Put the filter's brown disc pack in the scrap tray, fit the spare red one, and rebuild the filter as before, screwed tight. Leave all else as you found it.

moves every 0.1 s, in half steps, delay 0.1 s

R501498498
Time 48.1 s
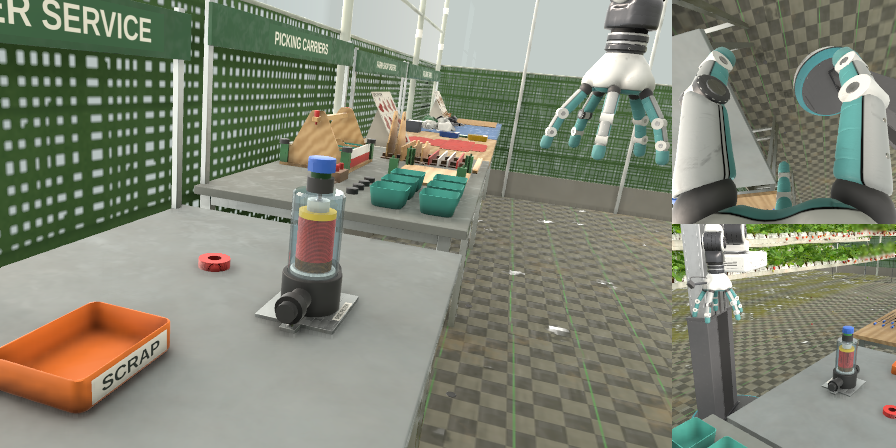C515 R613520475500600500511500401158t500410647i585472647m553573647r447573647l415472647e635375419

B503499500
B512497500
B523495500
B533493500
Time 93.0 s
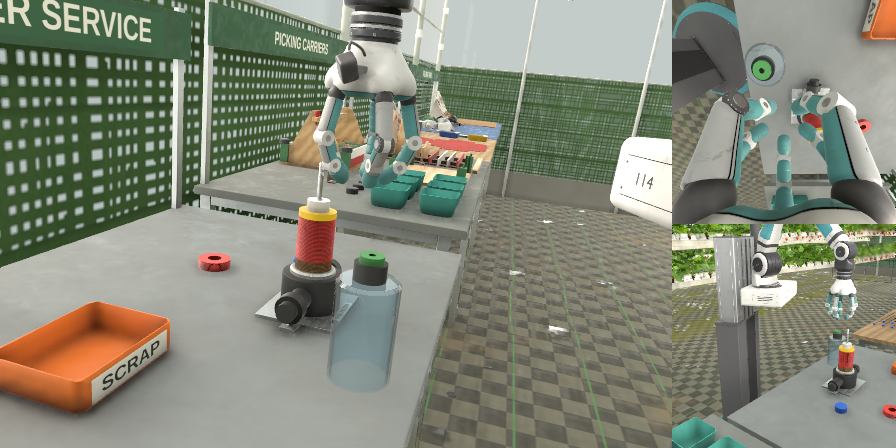C515 R510528413500600500479500598042t500470646i528491646m517523646r483524646l472491646e582400386

R482482553500602500500i501500500
R482484553500602500500
R482486553502602501500
R482490553503602499500
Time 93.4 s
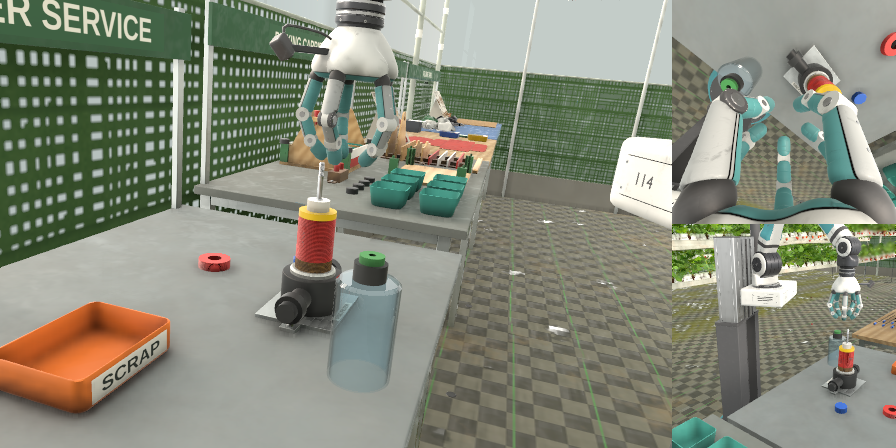C515 R505524425500600499554501584047t500468646i530490647m519525647r481526647l470490646e579401390

R482492553500600500500
R481498555500600500500
R482506553500600500500
R486518542502594501500
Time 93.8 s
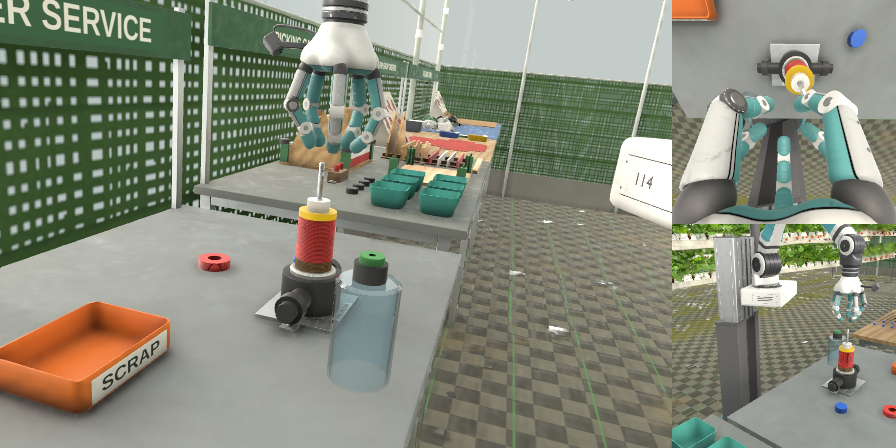C515 R501523437500600499597500522047t500468646i530490647m519525647r481526647l470490646e574404395

R491530529502580501500
R496548516502548501500
R499564504500518500500
R501566498
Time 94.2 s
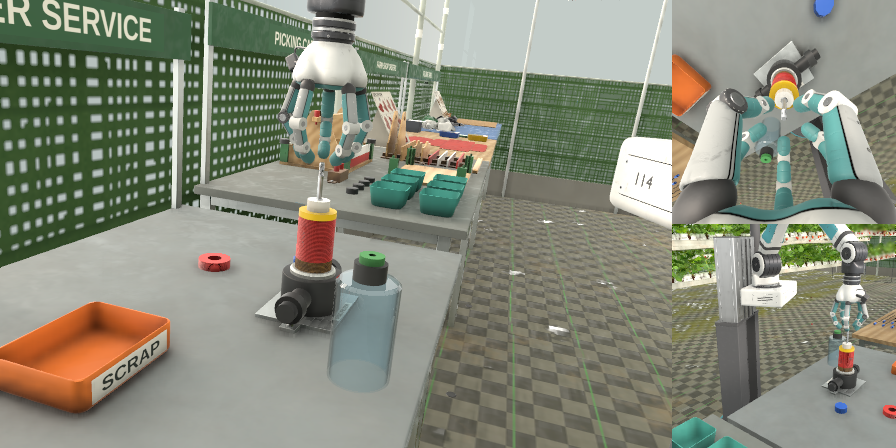C515 R498530444500600500594500466047t500468646i530490647m519525647r481526647l470490646e569409400

R503558499
R503542499
R503528499t500501500i498501500m498498500r501499500l501501500
R503514499502498501500t500505500i495502500m496495500r503496500l505502500
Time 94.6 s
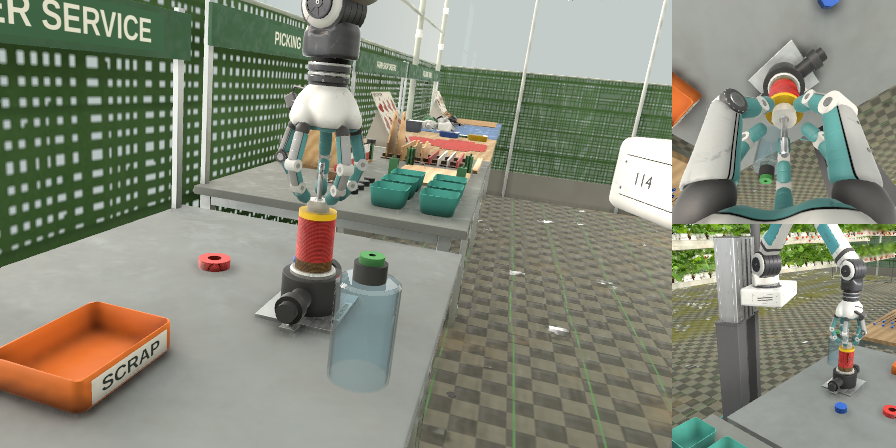C515 R498544444501600499593499464047t500468646i530490647m519525647r481526647l470490646e563413404

R503504499502496501500t500508500i492503500m495493500r505493500l508503500
Rt500511500i490503500m494491500r507491500l510503500
R503496499500496500500t500510500i495502500m496495500r505494500l505501500
Rt500505500i494502500r503496500l505501500
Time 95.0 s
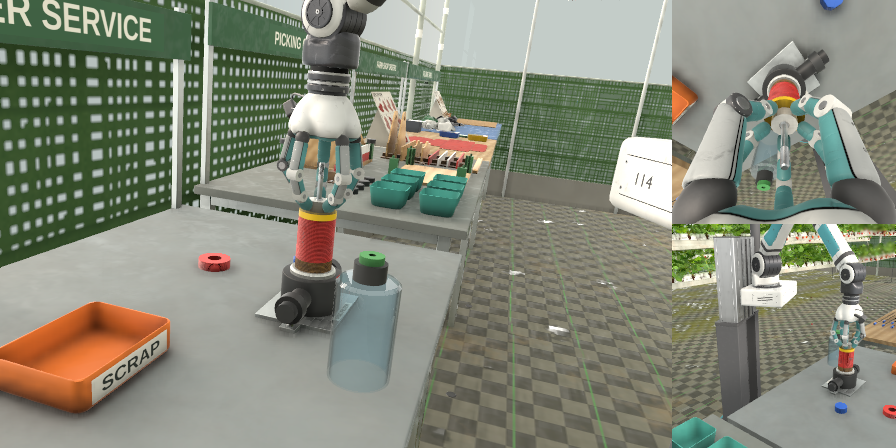C515 R498546444500600500594500466033t500476647i524493647m514520647r485520647l476493647e562414404

R502498501500498500500t500504498i494502497m495494496r504495497l505502497
R503498499500498500500t500512493i483505490m489484489r511485490l516506491
Rt500519488i475508483m483476482r517477482l525508484
Rt500521487i473509481m483475480r518476480l527509482
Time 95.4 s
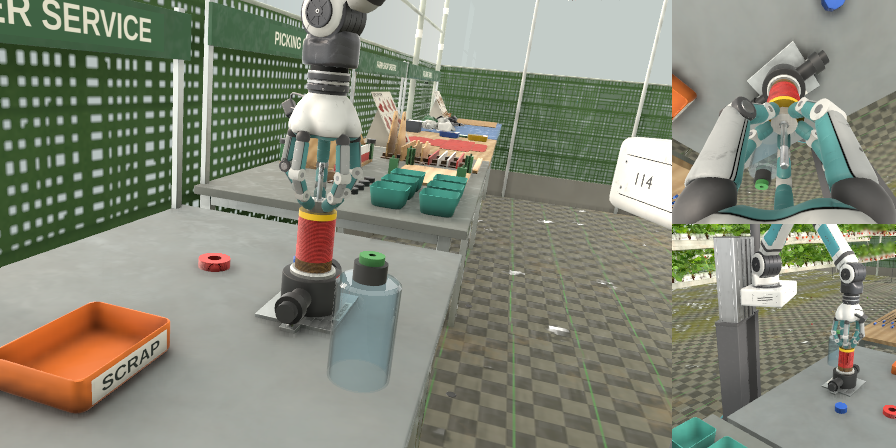C515 R498545444500600500595500468028t500478647i520494647m513518647r487518647l480493646e562414404

Rm483475481r518476481
R503496499r517476481
hold
R503494499m484474481
hold
R503494497
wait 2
R503494497500456500500
R503494499500412500500l526510483
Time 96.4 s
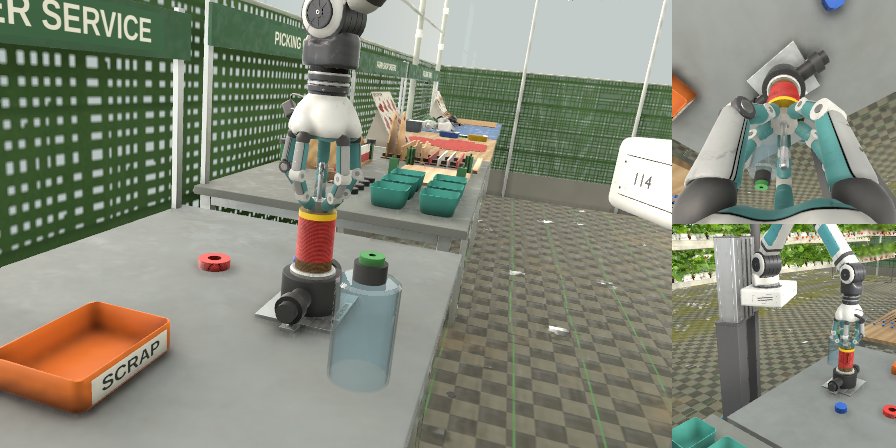C515 R498546444500600500595500468027t500479646i519494646m512517646r487518646l480493646e562414404

R503494499500396500500
R503494499500394500500
R503494499500396500500
R503494499500396500500
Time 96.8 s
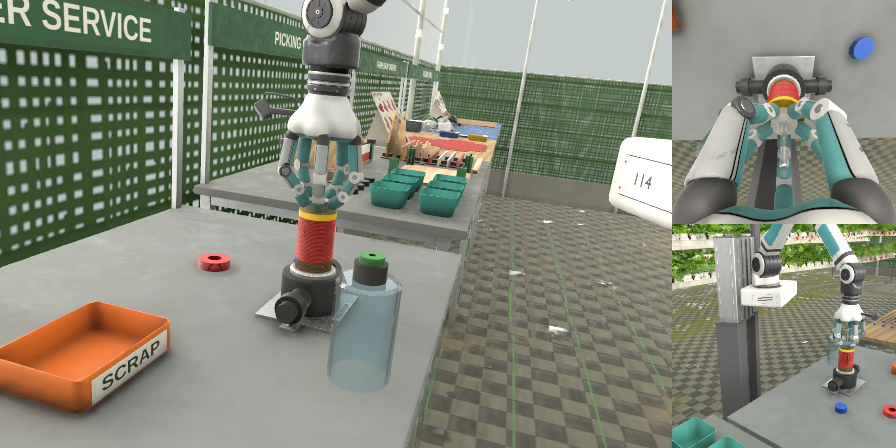C515 R498546444500600500592500540027t500479646i519494646m512517646r487518646l480494646e562414404

R503494499500396500500
R503494499500396500500
R503494499500396500500
R503494499498396499500
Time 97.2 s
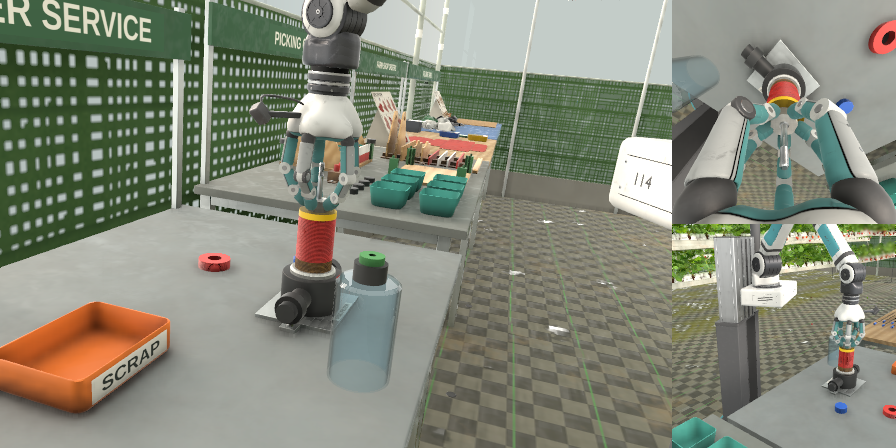C515 R498546444500600500536500593027t500479646i519494646m512517646r488518646l480494646e562414404

R503494499498396499500
R503494499500396500500i474509483m485474481r516475482
R503494499500396500500
R503494499500396500500
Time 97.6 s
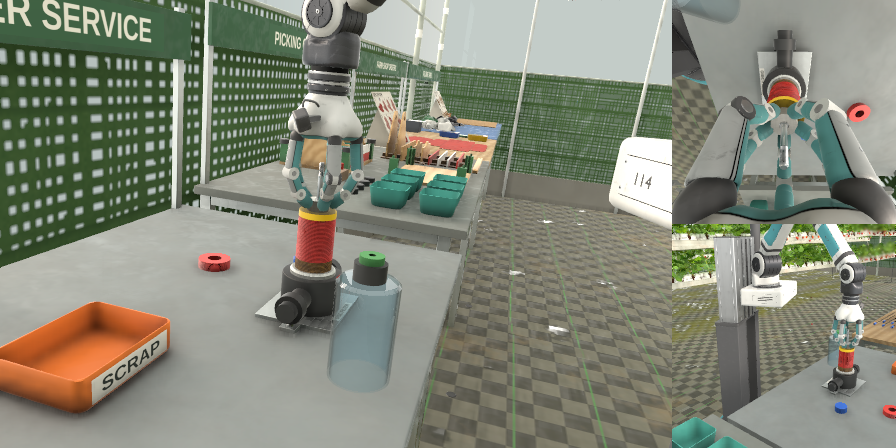C515 R498546444500600500458500591027t500479646i519494646m512517646r488518646l480494646e562414404

R503494499500396500500
R503494499500396500500
R501494498500396500500
R501494498500396500500
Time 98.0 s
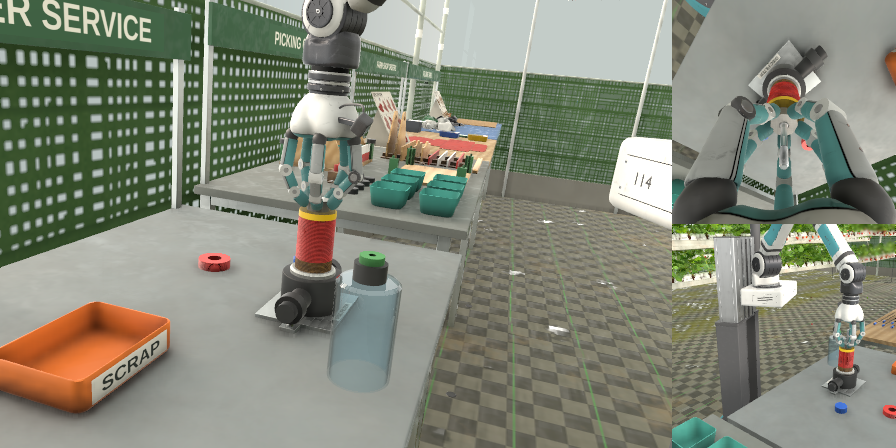C515 R498545444500600500406500534027t500479646i519494646m512517646r487518646l480494646e562414404

R501494498500396500500
R501494498500396500500
R501494498500396500500
R501494498500396500500
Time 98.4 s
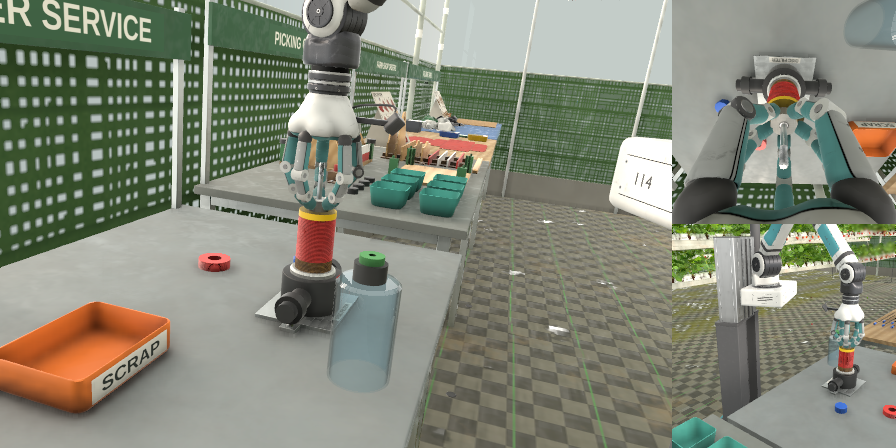C515 R498545444500600500410500456027t500478646i519493646m512517646r487517646l480494646e562414404

R501494498500396500500
R501494498500396500500
R501494498500396500500t500518490i478509486m487478485r513478485l522510486
R501494498500396500500t500508496i490504495m494490495r506490495l510504495
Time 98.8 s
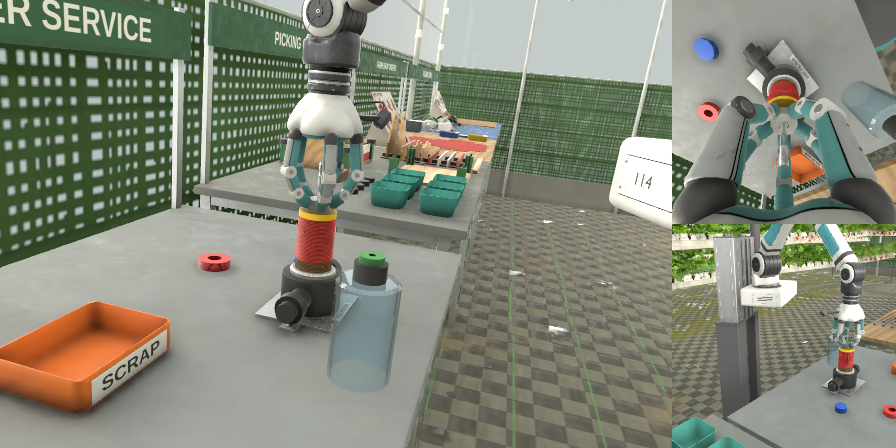C515 R498545444500600500469500405026t500478646i519493646m512517646r488517646l480493646e562414404

R501494498499396502500t500499500i499500500m499500500r500500501l500500501
R503494499499396502500i500499500m500501500r500501500l499500500
R503496499500398500500i500500499m500500499r500501499
R501496498500424500500t500500499i500500499m501500499r500500499l499500499
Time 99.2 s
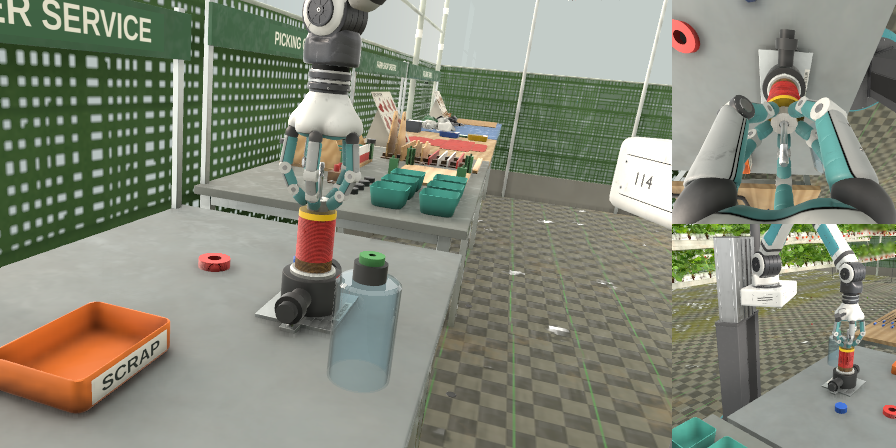C515 R498545444500600500546500411030t500476647i521493647m513519647r486519648l479492647e562414404

R501496498500466500500t500498499i501499499m501501499r499501499l498500499
R503498499t500494500i505498499m504504499r496505500l494499500
Rt500491500i510496499m507508499r494508500l491497500
Ri509497500
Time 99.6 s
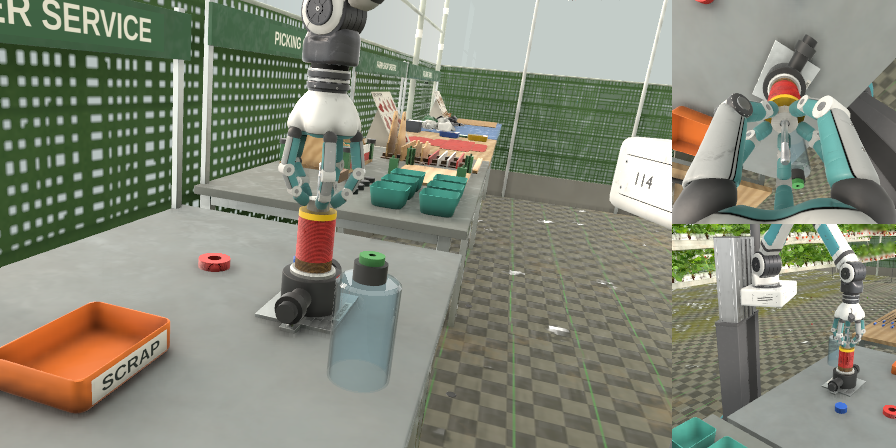C515 R498545443500600500574500432034t500474646i523492646m514521647r486520646l477492646e562414404

Rt500496500m503504500r497504500
Ri502500500
Ri500500501
R504500501
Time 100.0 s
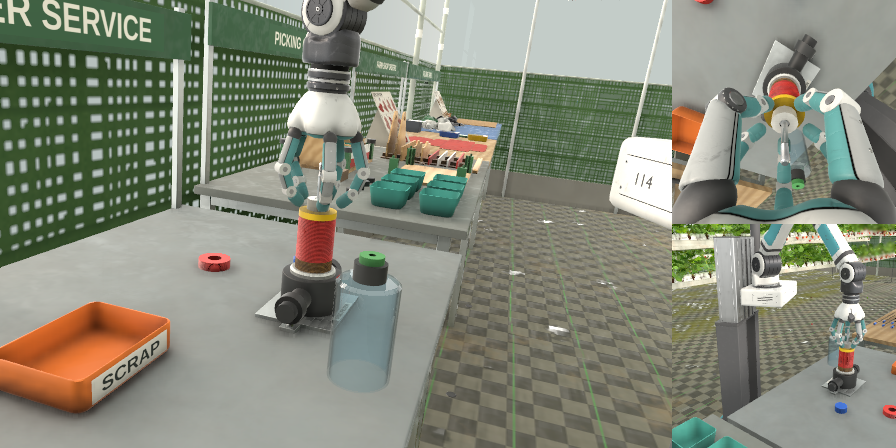C515 R498545443500600500573500432050t500467646i532490646m520527646r481526646l469490646e562414404

hold
hold
R501498498500506500500
R501498498500544500500
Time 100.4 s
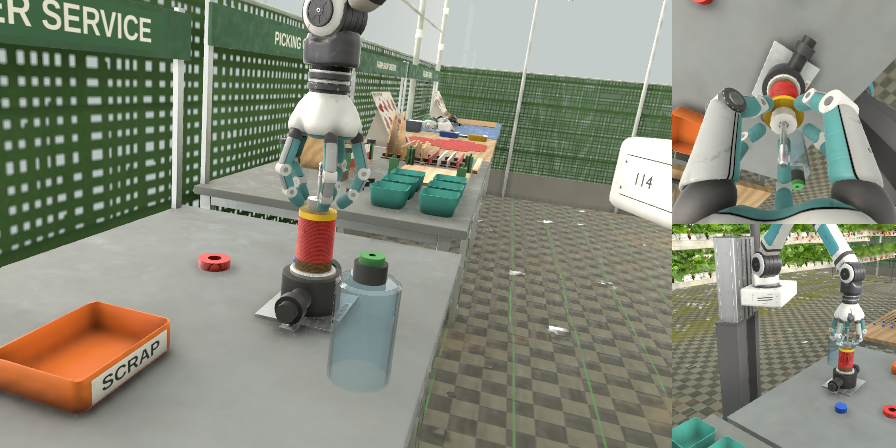C515 R498545444500600500573500432050t500467646i532490647m519527646r481526646l469490646e562414404

R503498499500582500500
R503498499500598500500
R502498501500602500500
R502498501500604500500
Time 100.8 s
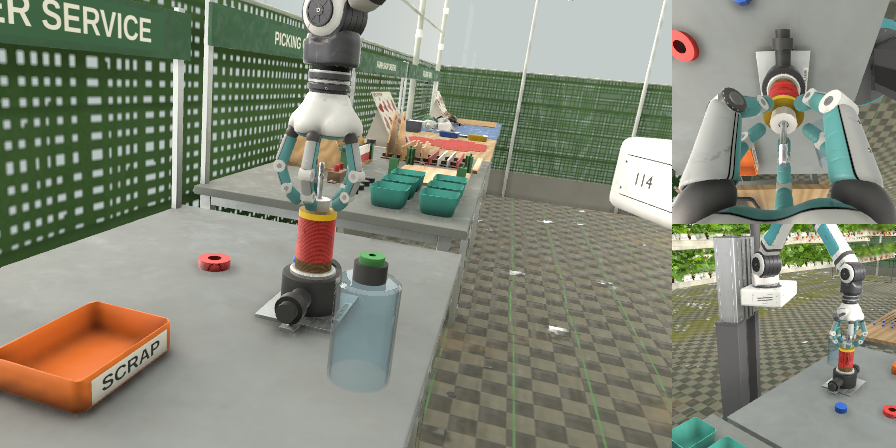C515 R498545444500600500520500402050t500467646i531490647m519527646r481526646l469490646e562414404

R503498499500602500500
R503498499500602500500
R501498498500602500500
R500498500500602500500
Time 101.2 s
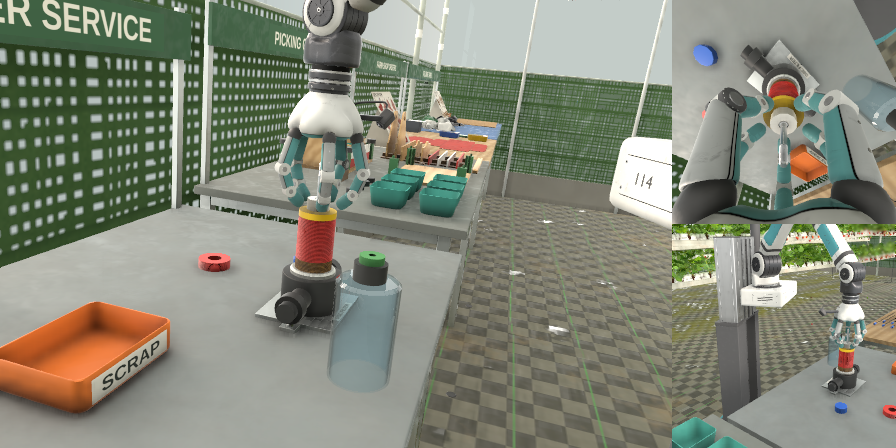C515 R498545444500600500445500417050t500467646i531490647m519527646r481526646l469490646e562414404

R502498501500602500500
R503498499500602500500
R503498499500602500500
R503498499500602500500
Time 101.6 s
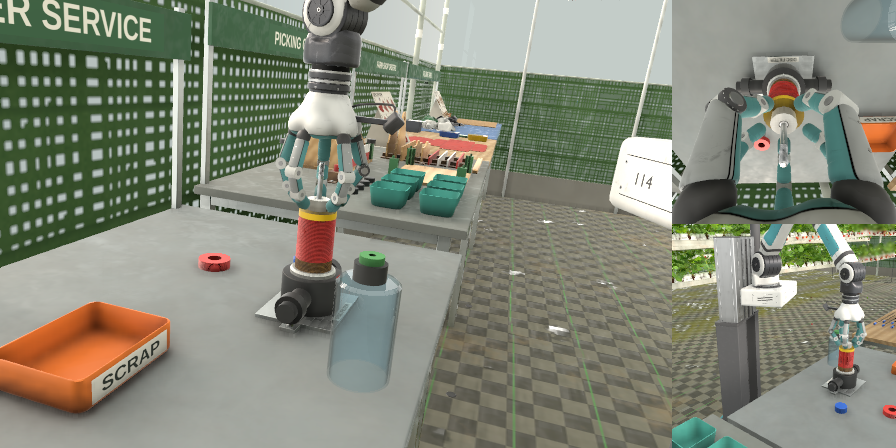C515 R498545444500600500402500480050t500467646i531490647m519527646r481526646l469490646e562414404

R502498501500602500500
R502498501500602500500
R503498499500602500500
R503498499500602500500
